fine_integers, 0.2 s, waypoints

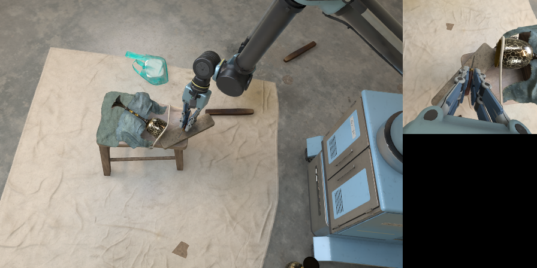R 917 -135 357, 18 38 -91, 91 -41 0, 12. Camera 899 480 1436, -3 -47 -88, -99 -9 8
91698,-13524,35682,-24029,-15501,-5334,1226

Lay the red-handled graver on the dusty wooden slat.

91732,-13518,34759,-24031,-15497,-5333,740
